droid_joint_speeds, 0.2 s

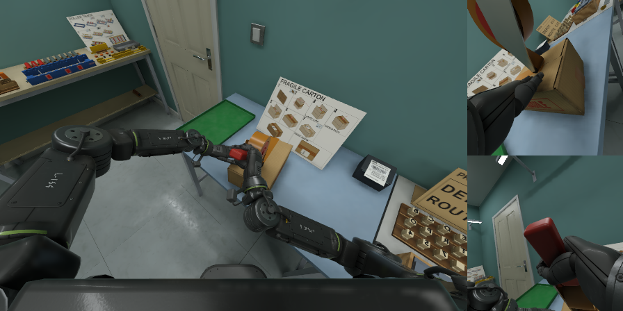R joints 16 28 -63 132 -58 -65 122, 443 -5 1154, 75 60 -28, 64 -54 55, 0, tips 13 37 102, 18 41 105, 5 36 101, -10 46 99, -23 59 91. L joints 78 26 -117 72 -34 27 102, 540 34 937, 4 -15 -99, -15 98 -15, 26, tips 47 -88 62, 22 -121 80, 4 -131 83, -15 -122 82, -34 -103 72. Torso joints 867. Base. Head 0 52. Camera 125 -1 1530, 62 0 -79, 0 -100 0

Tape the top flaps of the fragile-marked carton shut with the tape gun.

[-0.08, -0.09, -0.11, 0.03, -0.17, -0.07, -0.08, 1.00, 0.000, 0.000, 0.000, 0.000, 0.000, 0.000, 0.000, 0.000, 0.000, 0.000, 0.000, 0.000, 0.000, 0.000, 0.000, 0.00, 0.00, 0.00, 0.00, 0.00, 0.00, 0.00, 0.86, 0.000, 0.000, 0.000, 0.000, 0.000, 0.000, 0.000, 0.011, 0.008, 0.000, 0.000, 0.000, 0.000, 0.000, 0.000, 0.000, 0.000, 0.000, 0.00, 0.00, 0.00]
